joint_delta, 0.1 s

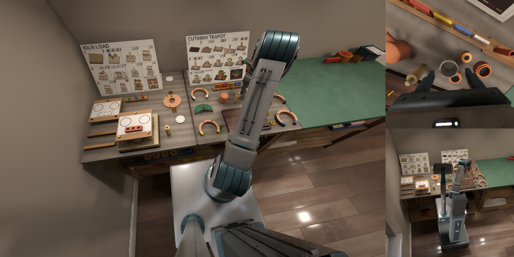R joints 29 44 -4 80 3 56 -64, 573 -316 908, 0 0 -100, 50 -87 0, 76. Torso joints 498. Base. Camera -9 139 1494, 51 -9 -86, -17 -99 0

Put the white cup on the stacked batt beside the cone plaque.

R496505496504504492498500 B500500500
